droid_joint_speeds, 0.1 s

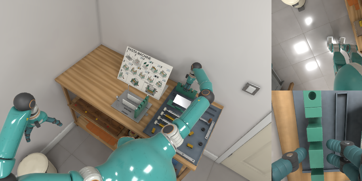R joints 68 100 -74 56 -68 80 37, 370 -709 101, 0 0 -100, -43 90 0, 28, tips 0 -23 145, 12 22 146, -12 22 146. L joints 150 93 -97 102 -52 115 -46, 331 330 408, 0 0 -100, 0 -100 0, 126, tips 0 75 145, 12 -74 147, -12 -74 147. Torso joints 469. Base. Camera -221 211 1249, 52 -36 -78, -51 -86 6

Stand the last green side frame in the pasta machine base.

[0.00, 0.00, 0.00, 0.00, 0.00, 0.00, 0.00, 0.84, 0.000, 0.024, 0.000, 0.000, -0.021, 0.000, 0.000, -0.026, 0.000, 0.00, 0.00, 0.00, 0.00, 0.00, 0.00, 0.00, 0.00, 0.000, 0.000, 0.000, 0.000, 0.000, 0.000, 0.000, 0.000, 0.000, 0.000, 0.000, 0.000, 0.00]
